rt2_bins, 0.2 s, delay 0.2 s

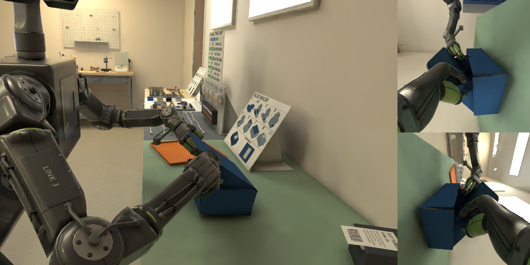R 488 -47 116, 67 45 -59, -35 89 29, 0, tips 11 39 123, 23 52 124, 6 53 124, -10 43 55, -22 41 51. L 488 170 113, 71 -40 -58, 29 92 -28, 0, tips 13 -41 122, 24 -54 124, 6 -55 124, -10 -43 55, -22 -42 51. Base. Camera 273 -841 473, 19 95 -26, 98 -18 4

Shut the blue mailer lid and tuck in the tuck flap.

0 129 128 127 128 127 127 238 127 123 129 128 132 128 128 132 129 128 128 128 128 128 128 129 128 128 128 128 128 240 127 133 129 129 124 129 128 124 128 128 128 128 128 128 128 128 128 128
